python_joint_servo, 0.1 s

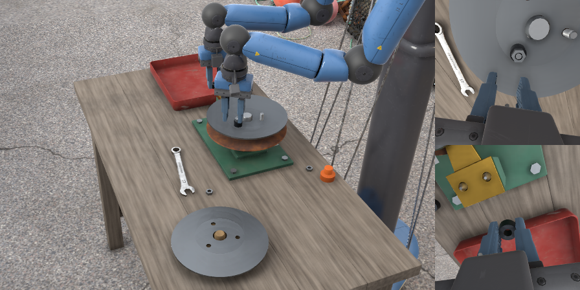R joints 8 -5 104 0 -99 -87, 399 -257 114, -1 1 -100, 98 -19 -1, 22. L joints -29 11 93 0 -105 -94, 452 9 164, 0 0 -100, -84 54 0, 30. Torso joints 806. Base. Camera 971 1186 994, -30 -75 -58, -93 37 1
right.servo_j([0.134, -0.092, 1.816, 0.007, -1.731, -1.518])
right.gripper.move(0.022)
left.servo_j([-0.506, 0.199, 1.629, -0.001, -1.827, -1.639])
left.gripper.move(0.030)
torso.move(0.806)
base.move(0.000, 0.000, 0.000)

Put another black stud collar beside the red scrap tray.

right.servo_j([0.169, -0.083, 1.666, 0.001, -1.587, -1.554])
right.gripper.move(0.000)
left.servo_j([-0.570, 0.174, 1.638, 0.000, -1.810, -1.849])
